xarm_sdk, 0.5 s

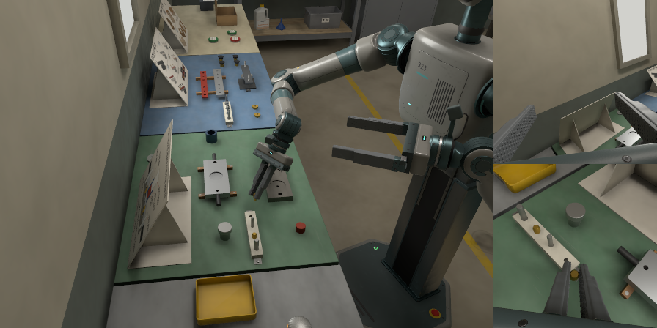R 635 -151 935, 55 21 -80, 36 -93 0, 14. L 585 186 1362, 66 -74 -7, -75 -66 -5, 128. Base. Camera 1071 744 1829, -33 -72 -61, -91 41 0
right.set_servo_cartesian([634.7, -151.2, 935.2, -179.8, -36.4, 21.0])
right.set_gripper_position(93)
left.set_servo_cartesian([585.4, 186.4, 1362.3, -146.1, -85.1, -82.2])
left.set_gripper_position(850)
base.move(0.0, 0.0, 0.0)

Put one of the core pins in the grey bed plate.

right.set_servo_cartesian([539.7, -243.5, 923.3, -179.9, -36.3, 20.6])
right.set_gripper_position(0)
left.set_servo_cartesian([585.0, 185.6, 1362.7, -146.7, -85.0, -81.6])
base.move(-0.3, 0.1, 0.0)
